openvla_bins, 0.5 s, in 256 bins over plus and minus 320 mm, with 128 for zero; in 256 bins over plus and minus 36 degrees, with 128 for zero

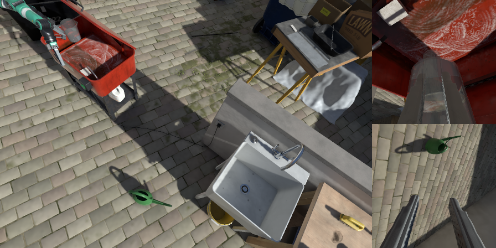R -838 -408 1339, 21 87 45, 61 24 -75, 44. L -1012 -748 1631, 39 23 89, -33 -87 37, 22. Base. Camera 1730, 13 -43 -90

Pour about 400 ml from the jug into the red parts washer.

127 130 132 128 128 128 139 127 130 132 128 128 128 1 128 128 128
